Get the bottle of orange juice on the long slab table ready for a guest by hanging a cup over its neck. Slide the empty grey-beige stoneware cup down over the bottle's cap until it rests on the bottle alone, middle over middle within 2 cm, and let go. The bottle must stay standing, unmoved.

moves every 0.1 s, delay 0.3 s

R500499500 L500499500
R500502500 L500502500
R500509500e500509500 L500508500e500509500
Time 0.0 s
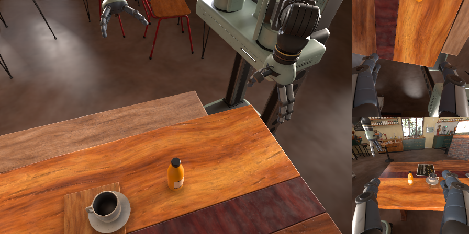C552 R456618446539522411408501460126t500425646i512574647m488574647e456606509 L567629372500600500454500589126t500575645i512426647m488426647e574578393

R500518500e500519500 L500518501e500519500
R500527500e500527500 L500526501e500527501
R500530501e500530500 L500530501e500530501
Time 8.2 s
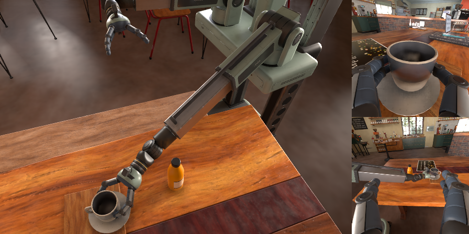C552 R456637446539522411408501460126t500425646i512574647m488574647e456625509 L446710322443517420419500558076t500549646i512456646m488456646e498689386

L507473505489500485500
L511472508484499477500
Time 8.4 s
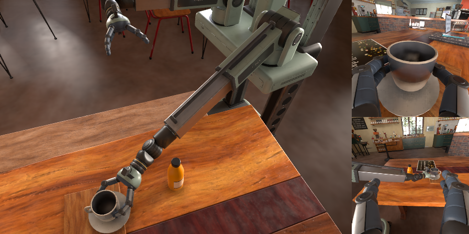C552 R456637446539522411408501460126t500425646i512574647m488574647e456625509 L445708322443517420419500558076t500549646i512456646m488456646e498688386

L513472510481499472500
L515473512481498470500
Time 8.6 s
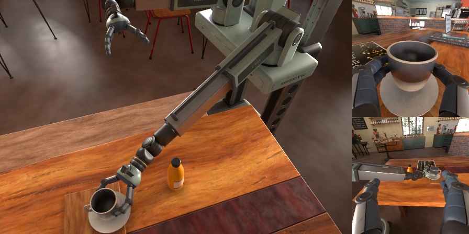C552 R456637446539522411408501460126t500425646i512574647m488574647e456625509 L446704323444518419419505558076t500549646i512456646m488456646e499685387

L516473513482498468500
L517473514483497468500
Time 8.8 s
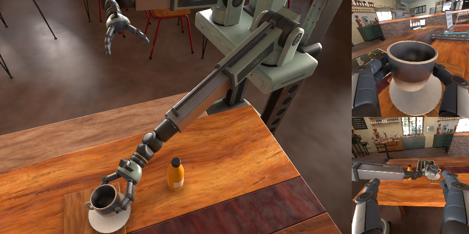C552 R456637446539522411408501460126t500425646i512574647m488574647e456625509 L448699324446517417420522556076t500549646i512456646m488456646e499681388

L518473515484496467500
L519472516485496467500
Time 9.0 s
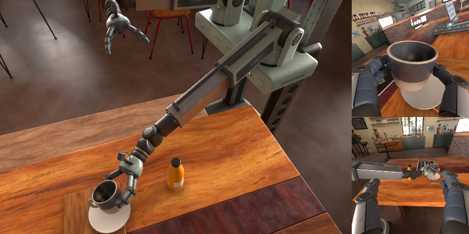C552 R456637446539522411408501460126t500425646i512574647m488574647e456625509 L451695326450517415425541552076t500549646i512456646m488456646e500678391

L520472516486496466500
L521472515486496466500
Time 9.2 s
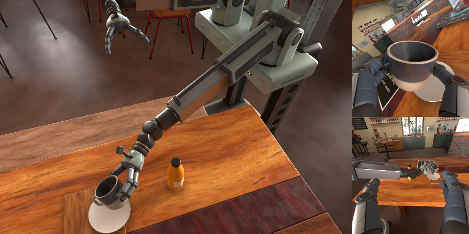C552 R456637446539522411408501460126t500425646i512574647m488574647e456625509 L454691328455518412434560546076t500549646i512456646m488456646e500673395

L520471515486496466500
L520471515487496466500
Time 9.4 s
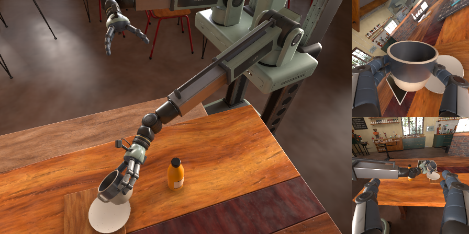C552 R456637446539522411408501460126t500425646i512574647m488574647e456625509 L457686331461518410446575539076t500550646i512456646m488457646e500669399

L520471515488497466500
L520472515489497465500
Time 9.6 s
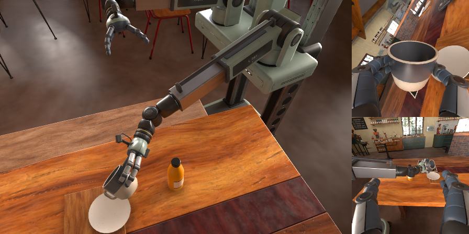C552 R456637446539522411408501460126t500425646i512574647m488574647e456625509 L460682333467518408462587531076t500550646i512456646m488457646e501665402

L520473514489497465500
L521474514490496465500
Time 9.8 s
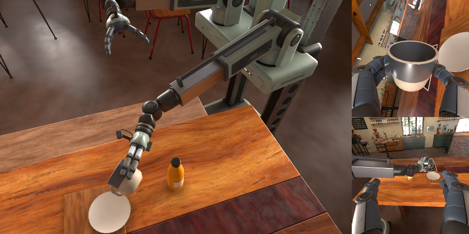C552 R456637446539522411408501460126t500425646i512574647m488574647e456625509 L464677335472517406479595524076t500550646i512457646m488457646e501662406

L521475515490496465500
L521477515491496465500
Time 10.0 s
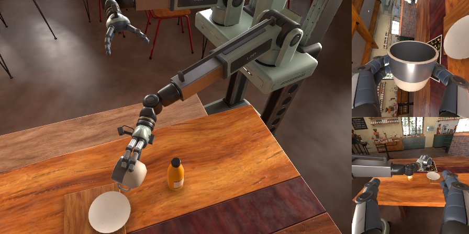C552 R456637446539522411408501460126t500425646i512574647m488574647e456625509 L468673338477517404499598518076t500550646i512457646m488457646e502658409

L522478515491496465500
L523481515491496465500
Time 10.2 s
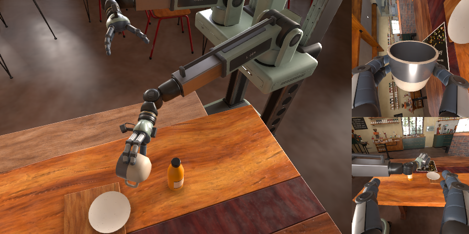C552 R456637446539522411408501460126t500425646i512574647m488574647e456625509 L471669340483515403518598512076t500550646i512457646m488457646e503655412

L525485514491496465500
L527490513490496465500
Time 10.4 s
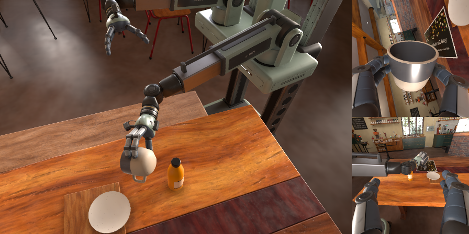C552 R456637446539522411408501460126t500425646i512574647m488574647e456625509 L475665343488513402538592508076t500550646i512457646m488457646e504653415

L529495511490495465500
L529500509489495466500
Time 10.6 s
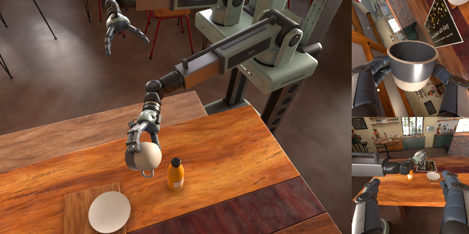C552 R456637446539522411408501460126t500425646i512574647m488574647e456625509 L479662345492510401556583504076t500550646i512457646m488457646e505651417

L529503506489495466500
L529507505489496466500
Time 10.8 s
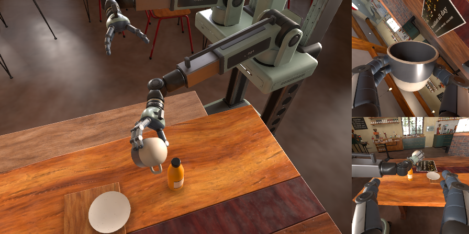C552 R456637446539522411408501460126t500425646i512574647m488574647e456625509 L484660348496506400572570501076t500550646i512457646m488457646e507652420

L528510503489496467500
L525512503491497470500
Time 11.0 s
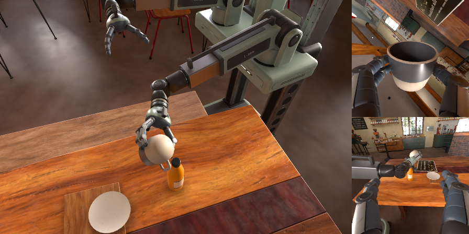C552 R456637446539522411408501460126t500425646i512574647m488574647e456625509 L488660349500500400584554500076t500550646i512457646m488457646e510654422

L520512502492497474500
L515510502494498479500
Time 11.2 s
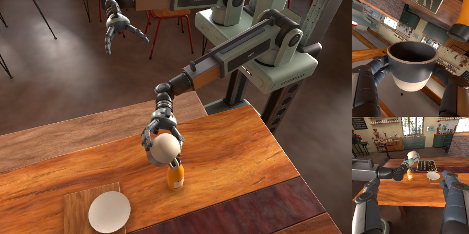C552 R456637446539522411408501460126t500425646i512574647m488574647e456625509 L493661350501494400593536499076t500550646i512456646m488457646e513658422

L511509502496498484500
L508506501498499489500
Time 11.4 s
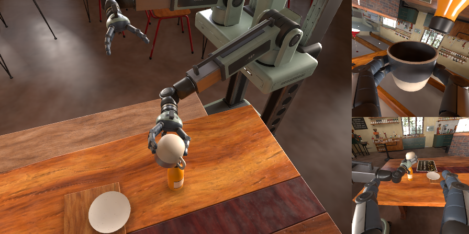C552 R456637446539522411408501460126t500425646i512574647m488574647e456625509 L498664350501488401598519499076t500550646i512456646m488457646e517663423

hold
hold
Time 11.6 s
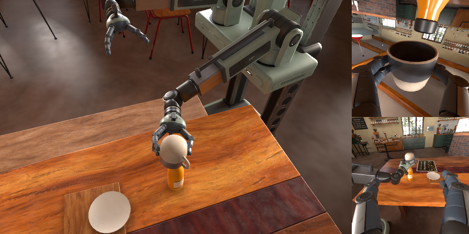C552 R456637446539522411408501460126t500425646i512574647m488574647e456625509 L500665351501484401600507500076t500550646i512456646m488457646e519666423

hold
hold
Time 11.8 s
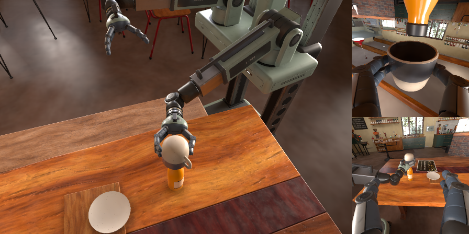C552 R456637446539522411408501460126t500425646i512574647m488574647e456625509 L501667351500483401600501500076t500550646i512456646m488457646e521668423

L500505501
L499511501499500501500
L499520501
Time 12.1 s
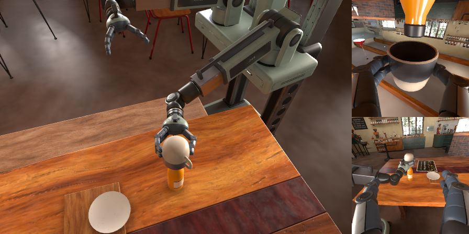C552 R456637446539522411408501460126t500425646i512574647m488574647e456625509 L501667351500483401600499500076t500550646i512456646m488457646e521668423

L499526501
L499531501
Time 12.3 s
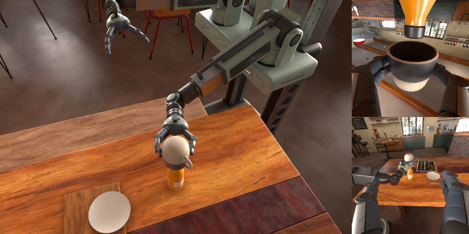C552 R456637446539522411408501460126t500425646i512574647m488574647e456625509 L501668351500483401600500500076t500550646i512456646m488457646e521668423

L500533500
L500534500
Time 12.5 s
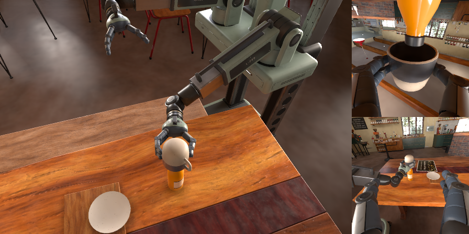C552 R456637446539522411408501460126t500425646i512574647m488574647e456625509 L501671351500483402600500500076t500550646i512456646m488457646e521671423

L500533500
L500530500
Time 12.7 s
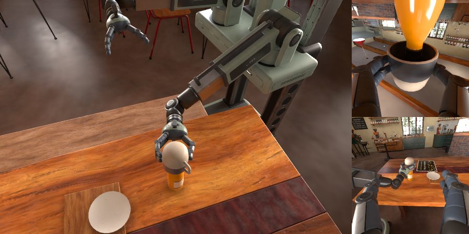C552 R456637446539522411408501460126t500425646i512574647m488574647e456625509 L501677351500482402600500500076t500550646i512456646m488457646e521676423

L500526500
L500518500
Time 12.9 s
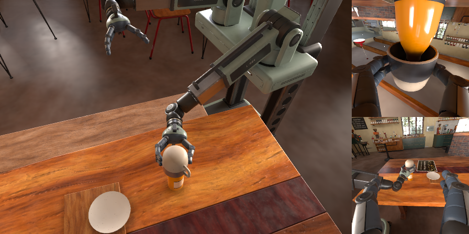C552 R456637446539522411408501460126t500425646i512574647m488574647e456625509 L501683351500483402600500500076t500550646i512456646m488457646e520681423

L500511500
hold
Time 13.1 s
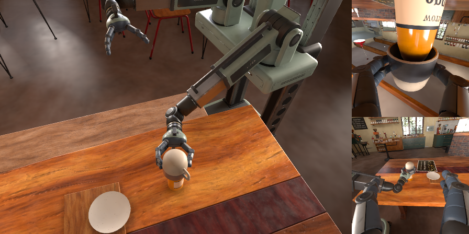C552 R456637446539522411408501460126t500425646i512574647m488574647e456625509 L501688351500482402600500500076t500550646i512456646m488457646e520686422

hold
hold
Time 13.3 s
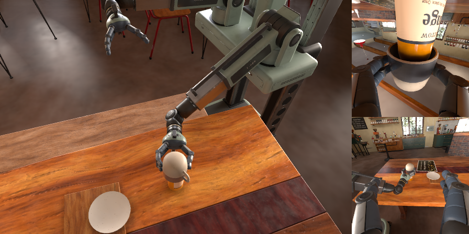C552 R456637446539522411408501460126t500425646i512574647m488574647e456625509 L501692351500482402600500500076t500550646i512456646m488457646e519689422

Lt500487500i500510500m500510500
L500499500t500499500i500500501m500500501
Lt500502500i500498500m500498500
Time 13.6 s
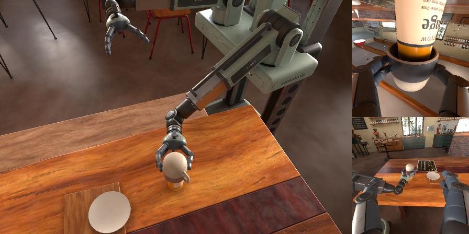C552 R456637446539522411408501460126t500425646i512574647m488574647e456625509 L501692351500482402600500500076t500550646i512456646m488457646e519690422

L500499501t500504500i500496500m500496500
L500499506t500510500i500488500m500488500
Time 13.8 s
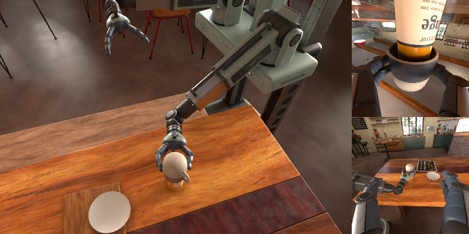C552 R456637446539522411408501460126t500425646i512574647m488574647e456625509 L501692351500483402600500500077t500550646i512456646m488456646e519690422

L500498513t500522499i500480500m500480500
L501497524t500519500i500478500m500478500
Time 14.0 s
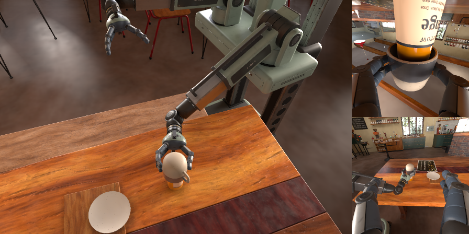C552 R456637446539522411408501460126t500425646i512574647m488574647e456625509 L501692351500483402600500500080t500552646i512454647m488454647e519690422

L501494533t500512500i500485500m500485500
L500491542i500490500m500490500
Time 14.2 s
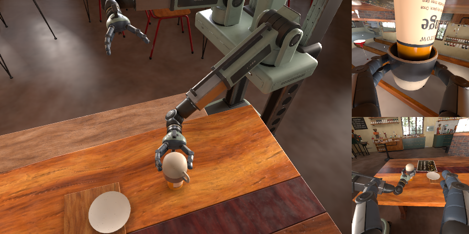C552 R456637446539522411408501460126t500425646i512574647m488574647e456625509 L501692352500483402600500500092t500557646i512448647m488448647e519690423

L500487547t500504500i500495500m500495500
L500483547t500503500
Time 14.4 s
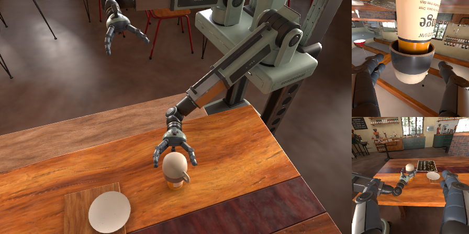C552 R456637446539522411408501460126t500425646i512574647m488574647e456625509 L501692356500483402600500500121t500572645i512433647m488433647e519690425

L500481544t500501500
L500483534
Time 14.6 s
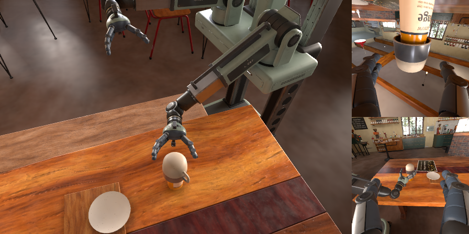C552 R456637446539522411408501460126t500425646i512574647m488574647e456625509 L501690363500483401600500500126t500573646i512428647m488428647e520688431

L500487524
L500492513
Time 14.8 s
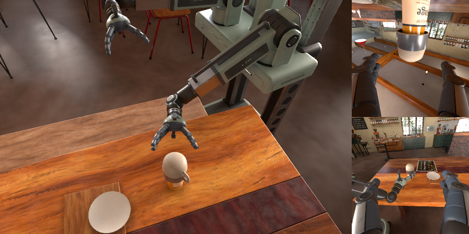C552 R456637446539522411408501460126t500425646i512574647m488574647e456625509 L501687371500483401600500500126t500576646i512426647m488426647e521686438

hold
L500498502
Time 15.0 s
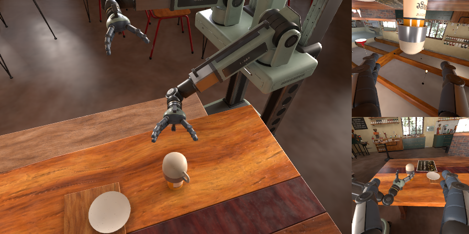C552 R456637446539522411408501460126t500425646i512574647m488574647e456625509 L501685377500483401600500500126t500575646i512426647m488426647e521683444

hold
hold
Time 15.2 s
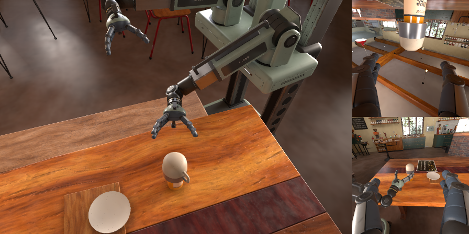C552 R456637446539522411408501460126t500425646i512574647m488574647e456625509 L501683379500483402600500500126t500575646i512426647m488426647e521682446

hold
hold
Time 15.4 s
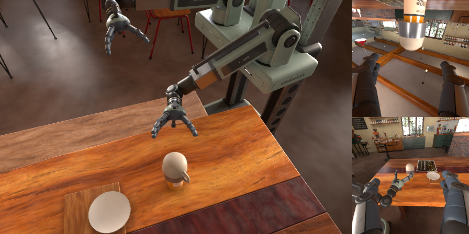C552 R456637446539522411408501460126t500425646i512574647m488574647e456625509 L501683380500483402600500500126t500575646i512426647m488426647e521681446

hold
hold
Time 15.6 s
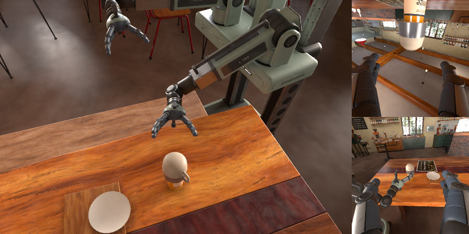C552 R456637446539522411408501460126t500425646i512574647m488574647e456625509 L501683380500483402600500500126t500575646i512426647m488426647e521681446

hold
hold
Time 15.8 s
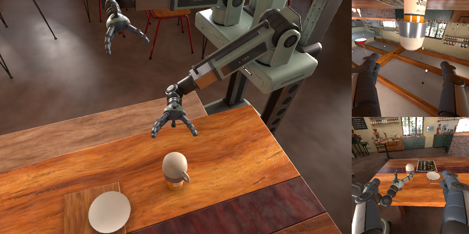C552 R456637446539522411408501460126t500425646i512574647m488574647e456625509 L501683380500483402600500500126t500575646i512426647m488426647e521681446

hold
hold
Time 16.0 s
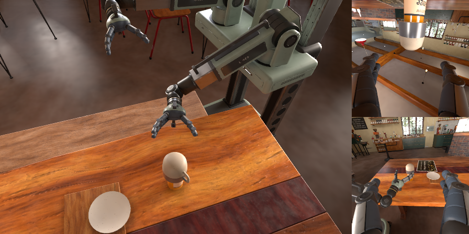C552 R456637446539522411408501460126t500425646i512574647m488574647e456625509 L501683380500483402600500500126t500575646i512426647m488426647e521681446

done
